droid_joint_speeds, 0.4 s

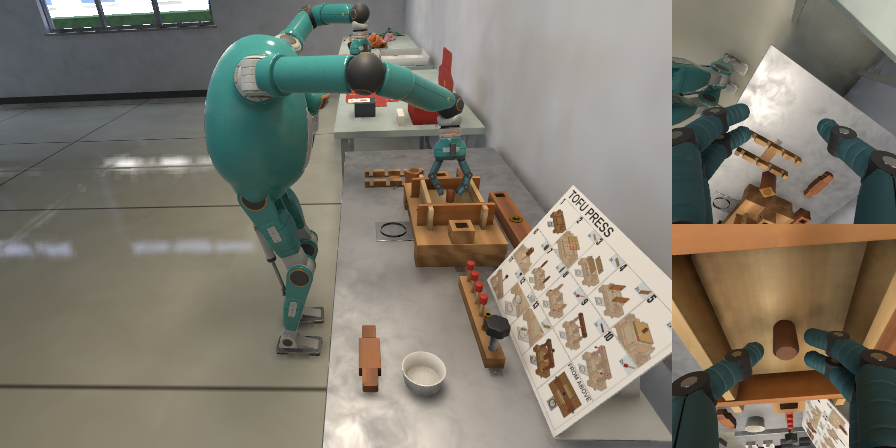R joints 95 53 -103 75 90 -75 44, 554 -321 877, 3 -30 -95, 100 -1 3, 36, tips 0 -27 146, 12 26 146, -12 26 147. L joints 77 102 -52 130 -68 92 80, 310 332 1067, 0 0 -100, 86 51 0, 60, tips 0 39 146, 12 -38 147, -12 -38 147. Torso joints 482. Base. Camera 290 -1419 1418, -6 86 -51, 100 4 -5

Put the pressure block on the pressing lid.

[0.16, 0.04, 0.15, 0.23, 0.12, -0.19, -0.21, 0.52, 0.000, -0.033, 0.000, 0.000, 0.033, 0.000, 0.000, 0.032, 0.000, 0.00, -0.01, 0.00, 0.00, 0.00, 0.00, 0.00, 0.52, 0.000, 0.000, 0.000, 0.000, 0.000, 0.000, 0.000, 0.000, 0.000, 0.000, 0.000, 0.000, 0.000]
